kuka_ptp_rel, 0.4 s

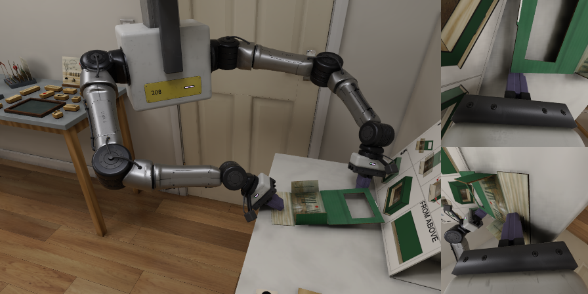R joints 62 9 -89 83 -138 32 -64, 551 168 815, 39 72 -58, -28 -51 -82, 0. L joints 80 58 -101 72 107 -54 -22, 607 438 824, 23 -29 -93, -49 -86 15, 0. Torso joints 359. Base. Camera 1088 -251 1427, -78 34 -53, 40 91 -1

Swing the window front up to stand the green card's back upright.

R: PTP_REL {A1 0.00, A2 0.04, A3 -0.04, A4 -0.05, A5 0.05, A6 -0.08, A7 -0.07}
L: PTP_REL {A1 -1.75, A2 5.72, A3 4.91, A4 9.52, A5 6.71, A6 8.29, A7 0.45}
L: GRIP(0.3)
